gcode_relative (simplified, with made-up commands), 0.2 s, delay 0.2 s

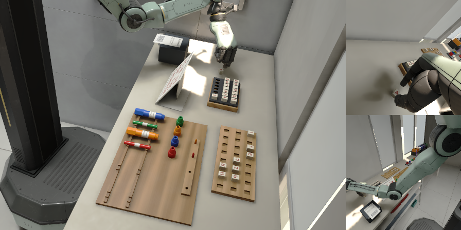R 609 336 58, 1 1 -100, 69 -72 -1, 12, tips 19 34 149, 21 78 150, 8 52 89, -13 49 80. Base. Camera 767 -869 805, -20 72 -67, 93 36 11

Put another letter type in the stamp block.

G91 G1 X0.4 Y-0.1 Z-5.4 A0.2 B-0.3 C-2.2 S11.9
